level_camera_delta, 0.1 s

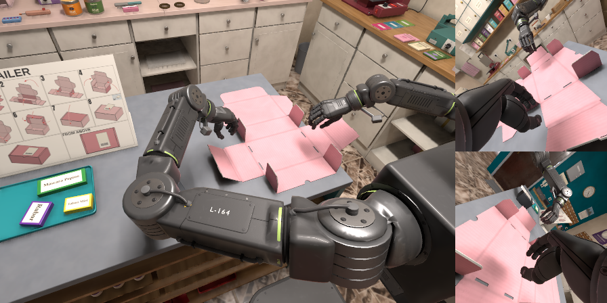R 332 573 637, -24 95 18, -95 -19 -24, 22, tips 13 24 104, 17 57 105, 3 60 105, -10 58 102, -23 60 92. L 27 572 579, 11 99 7, -84 13 -52, 21, tips 13 -24 104, 17 -57 105, 3 -59 105, -11 -58 102, -23 -62 92. Base. Camera 685, 4 75 66, 100 -5 0

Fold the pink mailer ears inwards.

R526499475515493493493t501509498i500494499m500496500r500498500l500498500 L530498541496510507495t501493498i501505499m500503500r500502500l500500500 B500500500
